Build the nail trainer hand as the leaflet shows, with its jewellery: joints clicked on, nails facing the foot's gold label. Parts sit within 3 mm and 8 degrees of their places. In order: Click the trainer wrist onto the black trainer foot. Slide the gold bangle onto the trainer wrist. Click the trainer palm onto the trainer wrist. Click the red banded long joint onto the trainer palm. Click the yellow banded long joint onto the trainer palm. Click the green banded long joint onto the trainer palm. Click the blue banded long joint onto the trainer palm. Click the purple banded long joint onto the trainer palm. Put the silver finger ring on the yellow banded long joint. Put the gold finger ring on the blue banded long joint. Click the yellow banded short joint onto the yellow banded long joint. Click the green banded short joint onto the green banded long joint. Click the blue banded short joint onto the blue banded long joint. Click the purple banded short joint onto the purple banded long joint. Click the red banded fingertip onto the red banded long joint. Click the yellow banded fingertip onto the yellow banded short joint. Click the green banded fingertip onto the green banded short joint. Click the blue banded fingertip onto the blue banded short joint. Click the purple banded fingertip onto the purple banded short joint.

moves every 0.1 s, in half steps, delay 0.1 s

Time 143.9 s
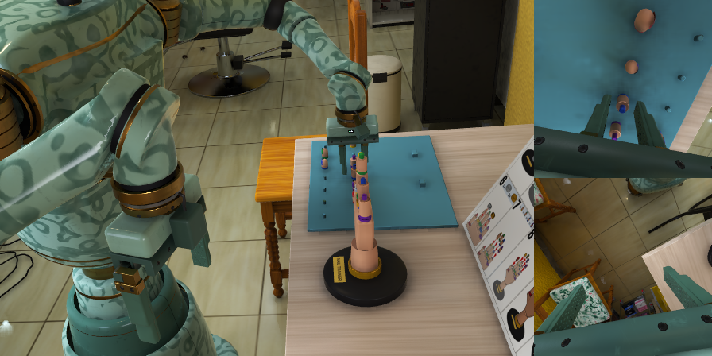C531 R465607366500600500535500594110e399577348 L532675531500600500400500509034e496591586

hold
hold
L500500500500500500466
hold
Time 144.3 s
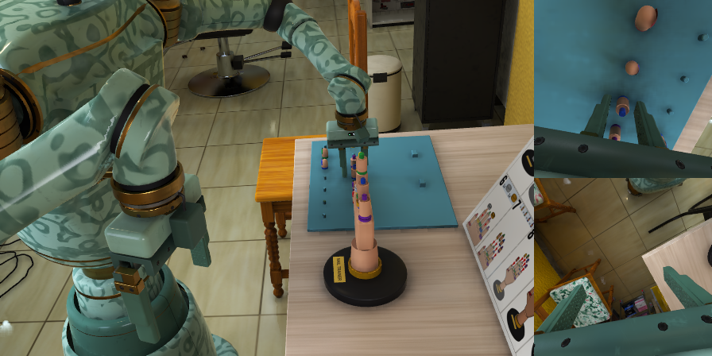C531 R465607366500600500535500594110e399577348 L531676531500600500400500509034e496592586

hold
hold
L499488498
L499470498
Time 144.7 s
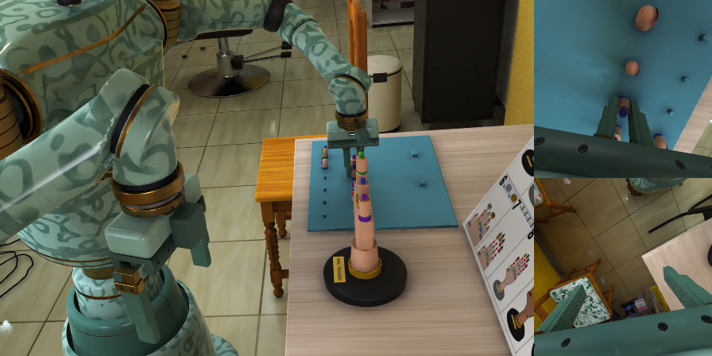C531 R465607366500600500535500594110e399577348 L531676531500600500400500509016e496592586

L498452488
L496434471
L496422453
L494420440
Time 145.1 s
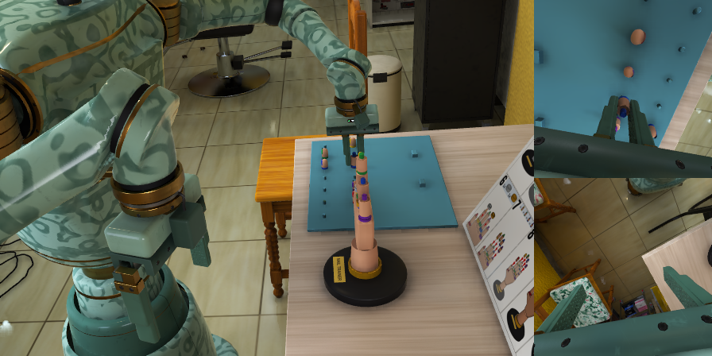C531 R465607366500600500535500594110e399577348 L531664526500600500400500509016e496588586

L493422434
L494424431
L495426429499498503500
L494426427
